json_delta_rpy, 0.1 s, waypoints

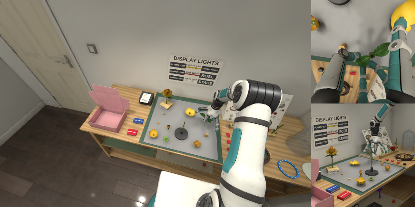R 656 -59 125, 1 -1 -100, 72 -69 1, 30, tips 0 -23 146, 103 -33 138, 13 18 147, -14 18 147, -102 -33 137. Base. Camera 20 205 937, 64 16 -75, 24 -97 0

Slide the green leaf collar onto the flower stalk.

{"arm": {"position": {"x": -22.5, "y": 32.0, "z": 28.3}, "rotation": {"roll": 0.1, "pitch": 0.4, "yaw": 9.1}, "grip": 0.10, "thumb": {"thumb_x": 0.0, "thumb_y": 3.1, "thumb_z": -1.1}, "index": {"index_x": 2.9, "index_y": -0.8, "index_z": -2.3}, "middle": {"middle_x": -1.9, "middle_y": -2.7, "middle_z": -1.0}, "ring": {"ring_x": 1.3, "ring_y": -2.9, "ring_z": -1.1}, "little": {"little_x": 0.9, "little_y": 0.1, "little_z": 0.5}}, "base": {"forward": -0.5, "left": -0.3, "turn_left": 0.0}}
